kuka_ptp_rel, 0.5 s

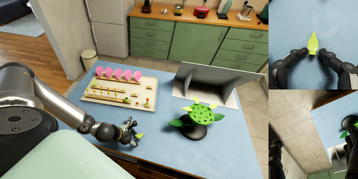R joints -12 146 20 102 -73 53 37, 464 -376 481, 0 0 -100, 0 100 0, 126, tips 0 -75 145, 23 74 147, 0 74 147, -23 74 147. L joints 55 71 -120 132 13 -40 149, 364 197 24, 52 -32 -79, -55 -83 -3, 21, tips 0 20 145, 23 -103 129, 0 -18 147, -23 -102 130. Torso joints 851. Base. Head 34 48. Camera 120 44 716, 56 37 -74, 55 -83 0

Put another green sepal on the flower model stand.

R: PTP_REL {A1 -0.07, A2 0.05, A3 0.02, A4 -0.07, A5 0.01, A6 0.02, A7 0.00}
L: PTP_REL {A1 -0.78, A2 -0.70, A3 -0.08, A4 -0.95, A5 0.99, A6 0.32, A7 -0.46}
L: GRIP(20.1)
L: SET_middle({middle_x 0.0, middle_y 1.3, middle_z 0.5})
